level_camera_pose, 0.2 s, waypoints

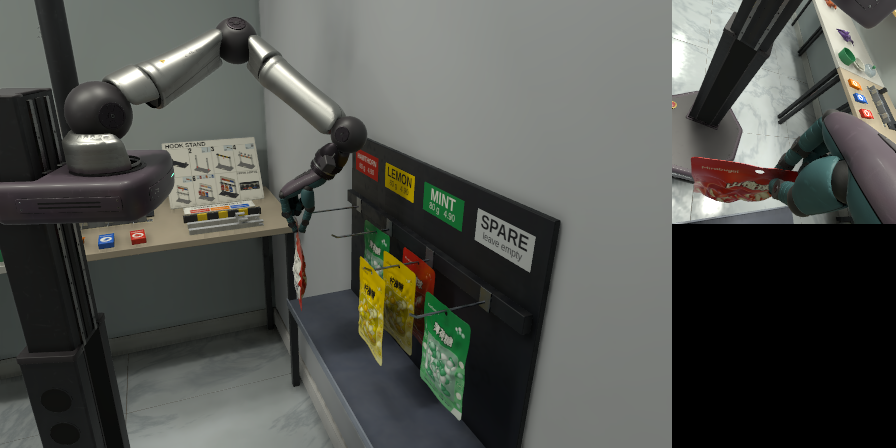R -87 394 1005, 0 100 0, -99 0 16, 0, tips 14 37 125, 17 52 125, 6 44 70, -10 40 62, -22 39 57. Camera 1522, 0 36 93, 100 0 0
R478599501500600500401500516000t500500500i500500500m500500500r500500500l500500500

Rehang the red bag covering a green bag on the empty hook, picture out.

R476598504500600500407500538000t502505498i500497500m500500501
